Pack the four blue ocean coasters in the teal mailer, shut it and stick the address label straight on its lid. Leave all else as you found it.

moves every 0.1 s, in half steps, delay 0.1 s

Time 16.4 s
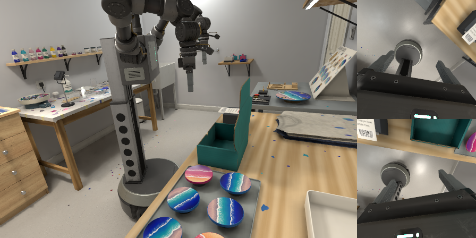C522 R510552464500600500492500400110e451465453 L539542575500600500492500400110e504445629

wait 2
R497500500500498500500
R494500499502496499500
R492500499504492499500
R489500498506490498500
R488500496508486497500
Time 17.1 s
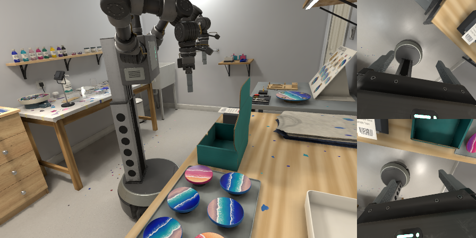C522 R509552464501600502495502400110e449466452 L539542575500600500492500400110e504445629

R484504499509484496500
R483504500511480495500e466520487
R482506503513476494500e464522486
R481508504513470491500e461528483
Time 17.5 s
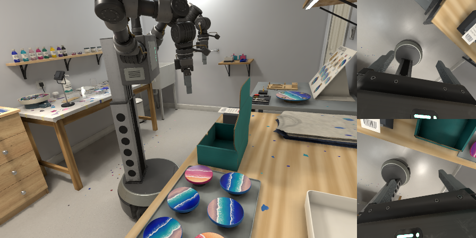C522 R506553463503600509507508401110e443470449 L539542575500600500492500400110e503446629

R481510508515466490500
R482512513518464487500
R484516519520460486500
R487516524519454482500
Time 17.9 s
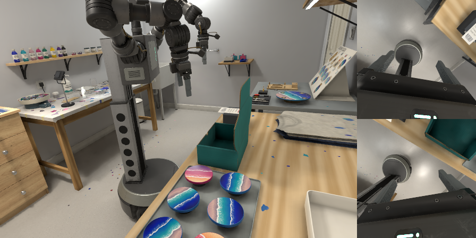C522 R503555465507598521530518406110e435479445 L539542575500600500492500400110e504445629

R490518531520450479500
R495518538522446475500e476568480
R500518546524440471500e485578479
R505516553523436467500e493580480
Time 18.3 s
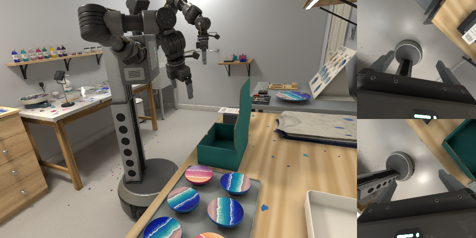C522 R501558471511592537563522426110e430491441 L539542575500600500492500400110e504445629

R511512558521434463500e506576484
R516510565520430459500e514574485
R520506571520426455500e527578486
R527500577519424450500e539572490
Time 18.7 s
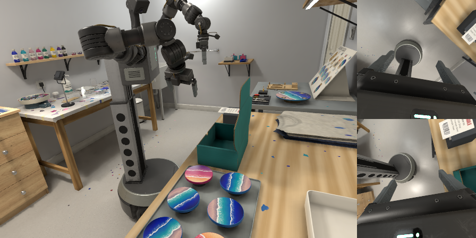C522 R503561483512582556593510465110e433506438 L539542575500600500492500400110e503445629

R532496578518424446500e551568493
R536492580517424444500e561564496
R539488580515424441500e570552502
R540482582511422439500e583538508
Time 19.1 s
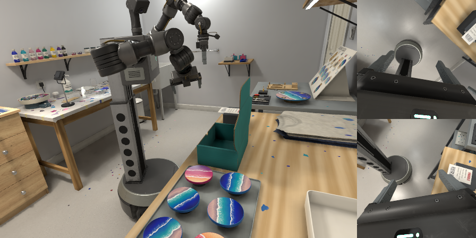C522 R509560498507571570596476515110e445519438 L539542575500600500492500400110e504445629

R540478582509422435500e590524510
R540474582506422435500e595506514
R538470583505420433500e598494522
R535466578503420434500e602480524
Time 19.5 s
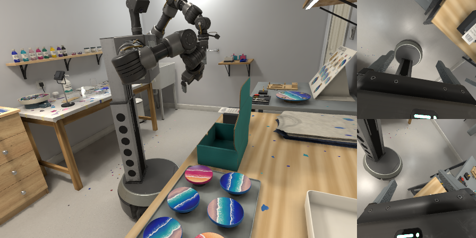C522 R517556514497566575558440555110e463521441 L539542575500600500492500400110e504445629

R530462574501420436500e600466528
R525462568498422438500e592450533
R520462564495422440500e588438539
R517462556493424441500e578428545
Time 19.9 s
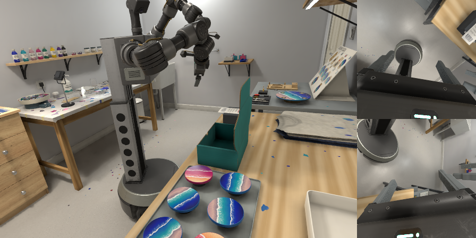C522 R522549528486569571495428569110e481513448 L539542575500600500492500400110e504445629

R516462550491424442500e568420545
R511462541491426448500e557410550
R510464532487430453500e547404553
R510464525483432455500e538402554
